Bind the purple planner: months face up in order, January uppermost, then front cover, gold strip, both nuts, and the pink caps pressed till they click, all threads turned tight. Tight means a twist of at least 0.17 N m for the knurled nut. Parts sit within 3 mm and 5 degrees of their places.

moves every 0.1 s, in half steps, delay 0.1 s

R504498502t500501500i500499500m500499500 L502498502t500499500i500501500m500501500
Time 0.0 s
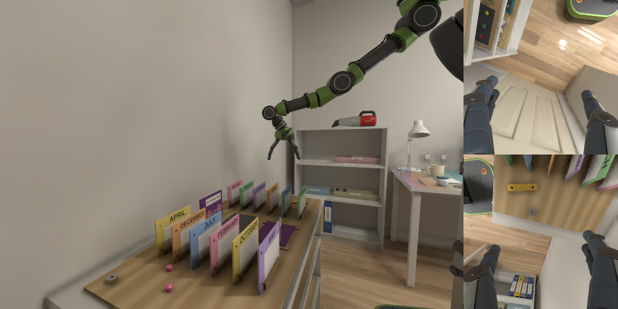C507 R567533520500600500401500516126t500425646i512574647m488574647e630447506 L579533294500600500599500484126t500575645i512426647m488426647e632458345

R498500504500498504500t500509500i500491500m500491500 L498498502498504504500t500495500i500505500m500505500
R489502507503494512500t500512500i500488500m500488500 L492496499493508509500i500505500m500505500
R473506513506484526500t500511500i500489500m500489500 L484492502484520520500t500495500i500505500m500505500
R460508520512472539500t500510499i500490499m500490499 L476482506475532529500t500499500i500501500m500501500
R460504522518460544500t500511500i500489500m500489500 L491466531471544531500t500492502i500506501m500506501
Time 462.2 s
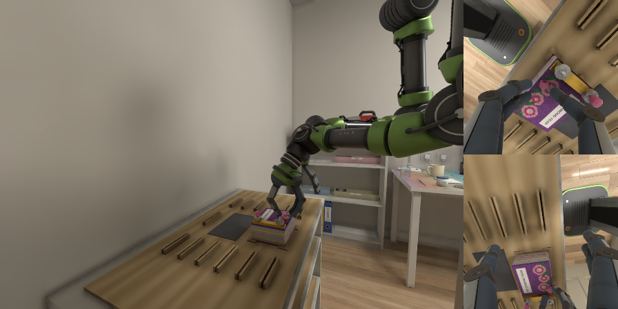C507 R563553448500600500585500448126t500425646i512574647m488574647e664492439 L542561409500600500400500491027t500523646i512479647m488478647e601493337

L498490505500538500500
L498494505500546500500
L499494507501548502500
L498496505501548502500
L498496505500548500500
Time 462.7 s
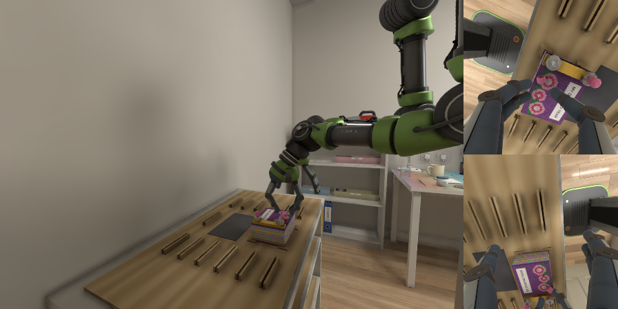C507 R563553448500600500585500448126t500425646i512574647m488574647e664492439 L541559411500600500402500521028t500523646i512478647m488478647e603493334

L498496505502548499500
L496496506502546499500
L498496505503542501500
L498496505501534502500
L501498502500524500500
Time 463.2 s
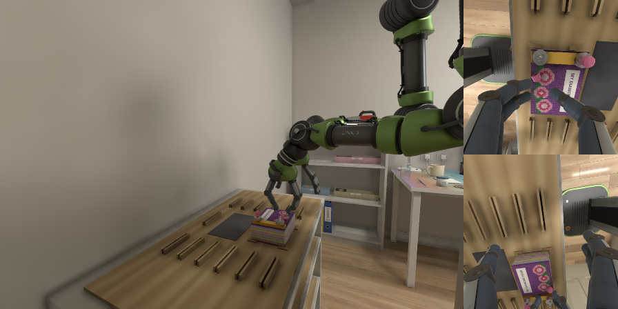C507 R563553448500600500585500448126t500425646i512574647m488574647e664492439 L540558412500600500415500552028t500523646i512478647m488478647e605492333

hold
hold
hold
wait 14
Rt500508500i500492500m500492500 L498506492500506500500
Rt500512500i500488500m500488500 L498514486501510502500
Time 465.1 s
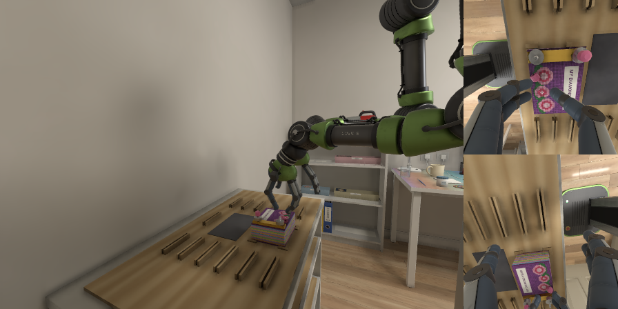C507 R563553448500600500585500448126t500425646i512574647m488574647e664492439 L540558412501600500419501559028t500523646i512478647m488478647e605492333

Rt500511499 L497522484501510502500
Rt500510499i500490499m500490499 L500526487
Rt500511499i500490499m500490499 L499526494500504500500
Rt500512500i500489500m500489500 L499526498
Rt500513500i500488500m500488500 L495516504
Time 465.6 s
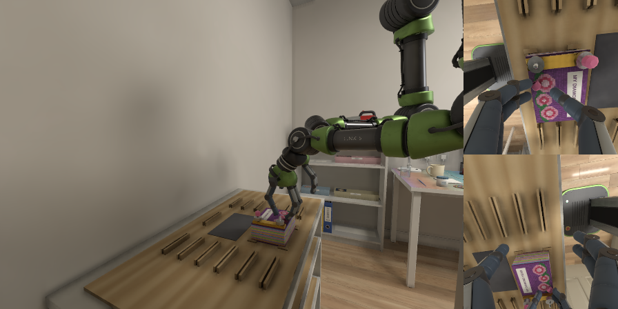C507 R563553448500600500585500448098t500442645i512557647m488557647e664492439 L540563410500600500422500563028t500523646i512478647m488478647e606492332

Rt500513500i500488500m500488500 L493508510
Rt500512500i500488500m500488500 L492500510
Rt500512500i500488500m500488500 L492500510
Rt500512500i500488500m500488500 L492498510
Rt500512500i500488500m500488500 L492498512
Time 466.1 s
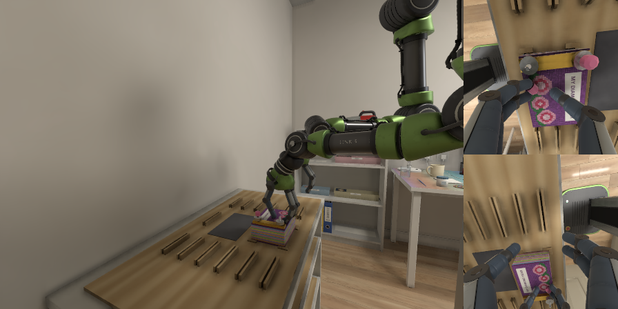C507 R563553448500600500585500448062t500460645i512540647m488540647e664492439 L538565412500600500423500563028t500523646i512478647m488478647e604492334

Rt500512500i500488500m500488500 L492498512
Rt500504500i500496500m500496500 L492500510
Rt500509498i500493499m500493499 L492500510
Rt500503500i500497500m500496500 L492498510
Ri500495500m500495500 L492498510
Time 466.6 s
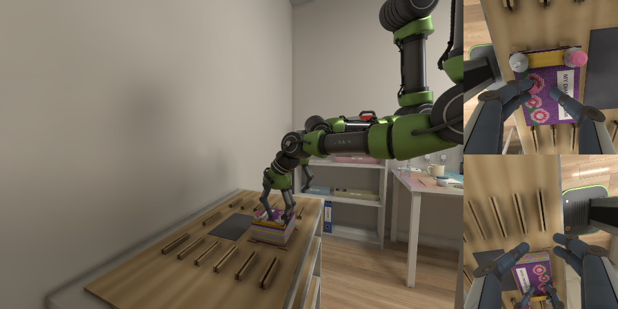C507 R563553448500600500585500448035t500474645i512527647m488527647e664492439 L536565414500600500423500563028t500523646i512478647m488478647e602493337

Rt500509497i500492498m500492498 L492498510
Rt500500501i500498500m500498500 L493498510
Rt500506499i500495499m500495499 L494498507
Rt500496502i500502501m500502501
Rt500497501
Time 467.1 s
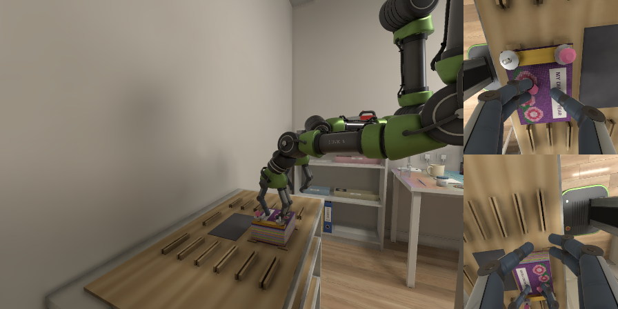C507 R563553448500600500585500448023t500480645i512520646m488520646e664492439 L534565417500600500423500563028t500523646i512478647m488478647e600493339

Rm500503501
L502500499
hold
hold
hold
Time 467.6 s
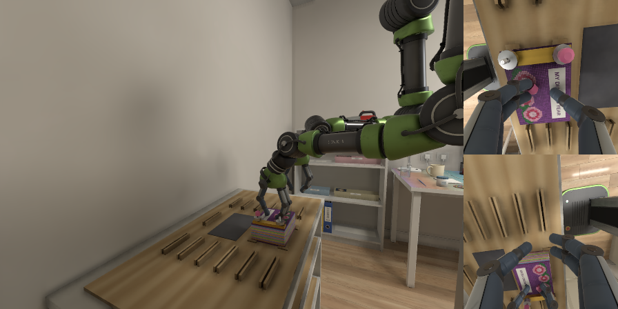C507 R563553448500600500585500448027t500477646i512522646m488522647e664492439 L534565417500600500423500563028t500523646i512478647m488478647e600493339

L504498498
L505496496
L506488495
Rt500501500m500499500 L504476494
R497498493500504500500i500499500 L500460491
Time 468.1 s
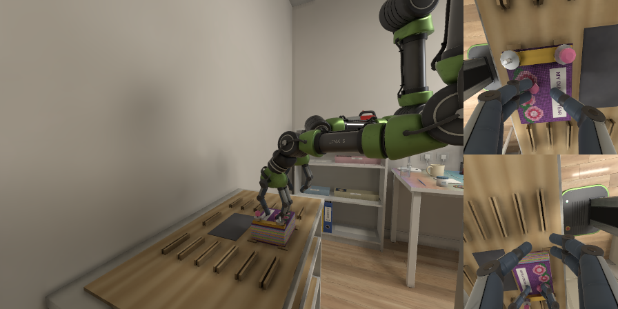C507 R563553448500600500585500448027t500477646i512522646m488522647e664492439 L534564416500600500423500563028t500523646i512478647m488478647e601493339

R491500484500512500500 L493448485500498500500
R478502471500522500500 L481444463500492500500
R470502459500532500500 L467448438500482500500
R461502449500540500500 L456466414500472500500
R457502445500544500500 L449482402500464500500
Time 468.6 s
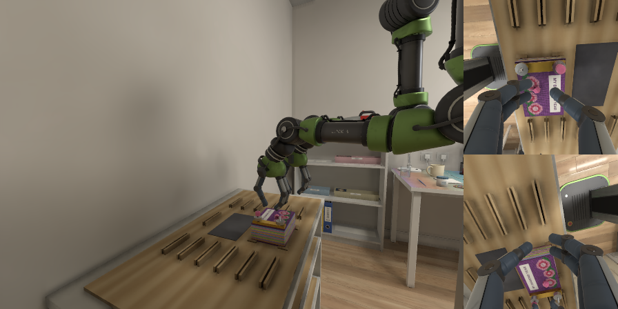C507 R559553444500600500578499437025t500478646i512521646m488521647e659493439 L530554409500600500419500558028t500523646i512478647m488478647e603493336

R455502441500546500500 L447496394498458501500
R455502441500546500500 L444500392498456501500
R455502441500548500500 L446500391498456501500
R456502443500548500500 L446500393498456501500
R456502443500546500500 L446500393498456501500
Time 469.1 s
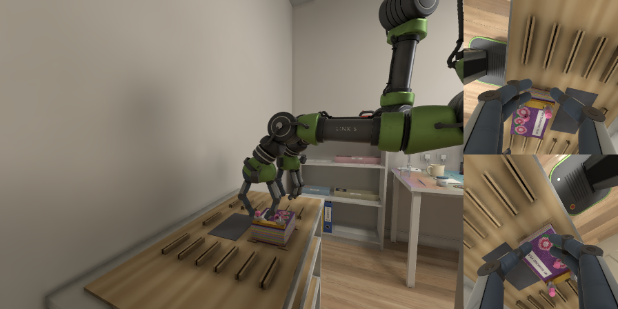C507 R549554431500600500551500414025t500478646i512521646m488521647e643493437 L518553387501600500405500531028t500523646i512478647m488478647e608492335

R456502443500546500500 L446500397498458501500
R456502443500546500500 L452500405498462501500
R457502445500546500500 L460500422498468501500
R463508453500540500500 L474500448498478501500
R472514462500530500500 L487498471
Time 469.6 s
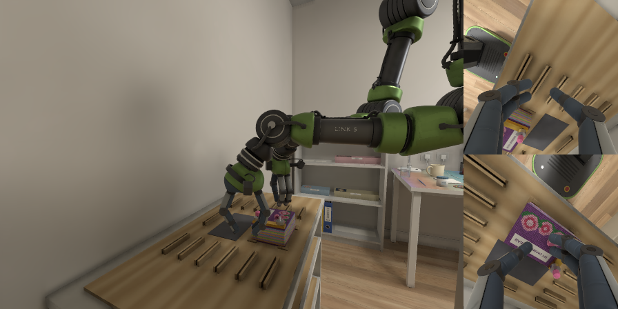C507 R539555419500600500519500402025t500478646i512521646m488521647e625489430 L507553366501600500400501503028t500523646i512478647m488478647e607492339

R486518478500518500500 L497498488498496501500
R495514489
hold
R503502501
hold
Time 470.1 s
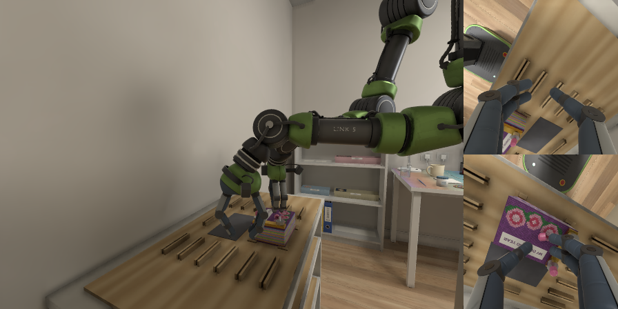C507 R536558415500600500508500400025t500478646i512521646m488521647e617486426 L506553364501600500400501499028t500523646i512478647m488478647e606493339

hold
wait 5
L503498503
hold
L503498503
hold
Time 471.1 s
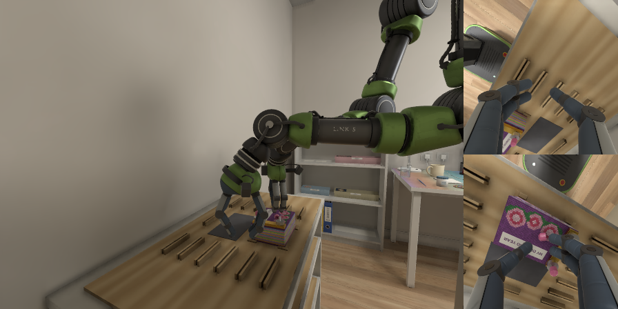C507 R536558415500600500508500400025t500478646i512521646m488521647e617486426 L506553364501600500400501499028t500523646i512478647m488478647e606493339

hold
R504512498500504500500
R504524498500506500500
R504532498
R504530500
R504524500
